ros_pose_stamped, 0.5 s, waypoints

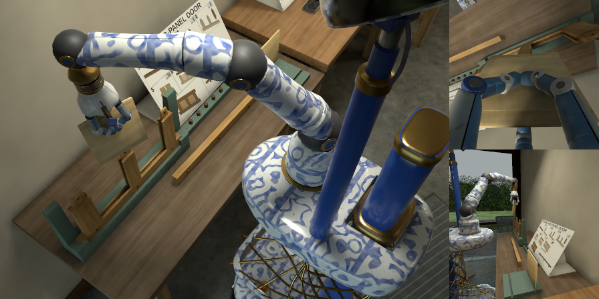R 471 314 399, -7 -7 -100, 77 63 -9, 10, tips 0 -12 144, 6 -2 144, -18 10 147. Base. Camera -138 661 1242, 35 -45 -82, -79 -62 0
pose: {position: {x: 0.4705, y: 0.3141, z: 0.3987}, orientation: {x: -0.425, y: -0.904, z: 0.044, w: 0.016}}
gripper: {position: 0.0099}
thumb: {thumb_x: 0.0000, thumb_y: -0.0120, thumb_z: 0.1438}
index: {index_x: 0.0060, index_y: -0.0017, index_z: 0.1440}
middle: {middle_x: -0.0182, middle_y: 0.0098, middle_z: 0.1470}
base: {forward: 0.0000, left: 0.0000, turn_left: 0.000}

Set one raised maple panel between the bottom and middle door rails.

pose: {position: {x: 0.4899, y: 0.3728, z: 0.3783}, orientation: {x: -0.232, y: -0.973, z: -0.001, w: -0.014}}
gripper: {position: 0.0000}
thumb: {thumb_x: 0.0000, thumb_y: -0.0052, thumb_z: 0.1402}
index: {index_x: -0.0089, index_y: -0.0027, index_z: 0.1370}
middle: {middle_x: -0.0001, middle_y: -0.0023, middle_z: 0.1370}
